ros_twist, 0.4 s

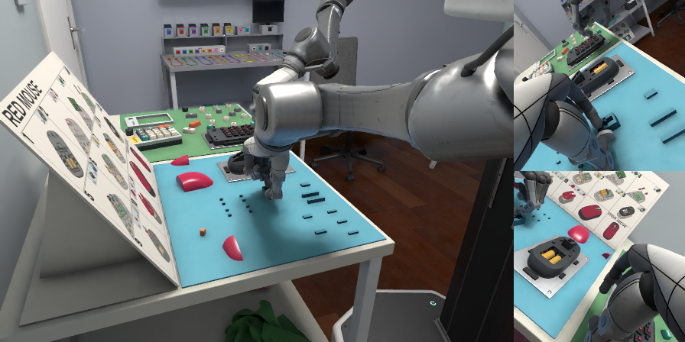R 475 -173 59, 11 13 -99, 85 50 16, 20, tips 16 26 122, 17 76 123, 7 47 80, -11 43 71. L 476 99 22, -2 -9 -100, -34 94 -8, 5, tips 17 -35 122, 19 -66 124, 7 -47 81, -10 -44 71. Base. Camera 495 720 363, 1 -90 -44, -100 -1 0

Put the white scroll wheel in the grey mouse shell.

right_twist: {linear: {x: 0.000, y: 0.000, z: 0.000}, angular: {x: 0.00, y: 0.00, z: 0.00}}
right_gripper: {position: 0.020}
right_thumb: {thumb_x: 0.000, thumb_y: 0.000, thumb_z: 0.000}
right_index: {index_x: 0.000, index_y: 0.000, index_z: 0.000}
right_middle: {middle_x: 0.000, middle_y: 0.000, middle_z: 0.000}
right_ring: {ring_x: 0.000, ring_y: 0.000, ring_z: 0.000}
left_twist: {linear: {x: 0.000, y: 0.001, z: -0.005}, angular: {x: 0.00, y: 0.00, z: 0.00}}
left_gripper: {position: 0.002}
left_thumb: {thumb_x: 0.000, thumb_y: -0.009, thumb_z: 0.001}
left_index: {index_x: 0.000, index_y: 0.008, index_z: 0.000}
left_middle: {middle_x: 0.000, middle_y: 0.000, middle_z: 0.000}
left_ring: {ring_x: 0.000, ring_y: 0.000, ring_z: 0.000}
cmd_vel: {linear: {x: 0.000, y: 0.000}, angular: {z: 0.000}}
